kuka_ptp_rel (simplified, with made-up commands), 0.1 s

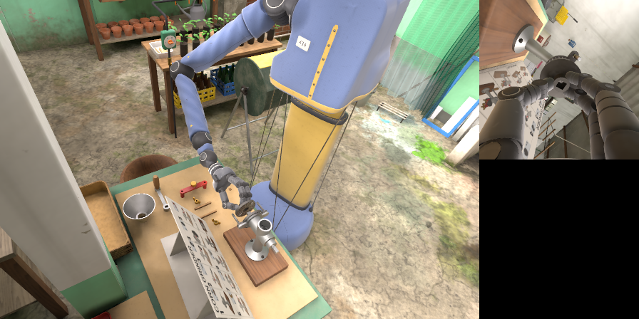R joints 37 40 -75 104 1 14 11, 693 113 1040, 31 95 -1, -53 18 83, 16, tips 0 -19 176, 15 20 177, -15 18 177. Torso joints 919. Base. Camera 1257 466 1964, -57 -39 -72, -64 76 9

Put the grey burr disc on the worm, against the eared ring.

PTP_REL {A1 -0.15, A2 -0.64, A3 0.18, A4 -0.32, A5 0.05, A6 -0.38, A7 0.48}
GRIP(1.0)
